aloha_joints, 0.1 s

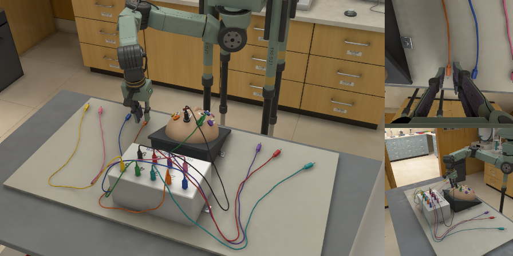R joints 72 104 -85 101 -71 100 26, 658 -172 55, -15 -1 -99, 8 -100 0, 18. Torso joints 618. Base. Camera 1649 409 896, -73 -30 -62, -37 93 -2
[1.255, 1.812, -1.483, 1.765, -1.246, 1.745, 0.453, 0.15, 0.618, 0.000, 0.000, 0.000]

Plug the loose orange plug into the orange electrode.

[1.254, 1.807, -1.499, 1.769, -1.248, 1.736, 0.497, 0.15, 0.618, 0.000, 0.000, 0.000]
